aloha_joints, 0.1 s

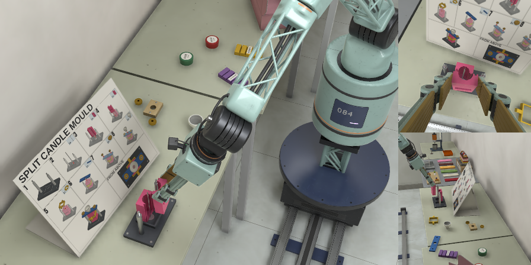R joints 17 40 85 -37 50 90, 870 -413 192, 3 -49 -87, -100 -10 2, 54. Torso joints 25. Base. Camera 1635 -8 1419, -61 -24 -76, -37 93 0
[0.290, 0.703, 1.477, -0.639, 0.879, 1.576, 0.31, 0.025, 0.000, 0.000, 0.000]

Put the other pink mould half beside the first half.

[0.279, 0.739, 1.467, -0.701, 0.890, 1.720, 0.26, 0.025, 0.000, 0.000, 0.000]
